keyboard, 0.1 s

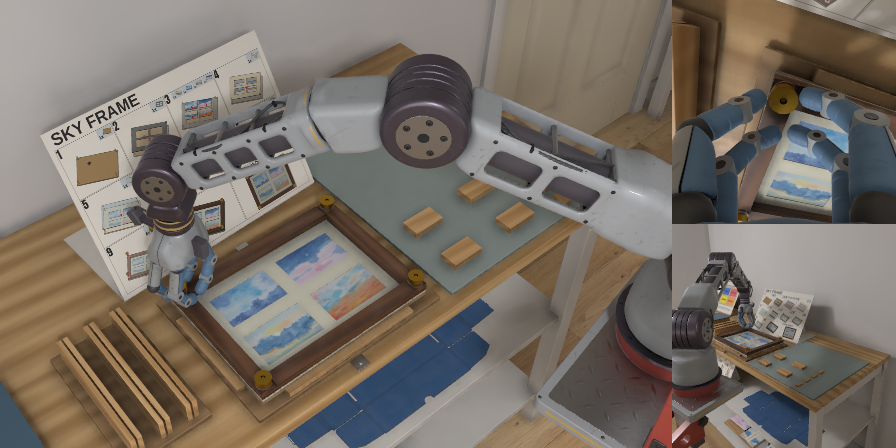R -233 1060 891, 0 100 0, 50 0 86, 28, tips 18 -22 146, 18 22 146, -18 10 143, -18 -10 143. Base. Camera 1919, 0 72 70, 100 0 0

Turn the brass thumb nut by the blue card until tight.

> d1 w3 q12 middle 0 4 1 ring 0 -4 2
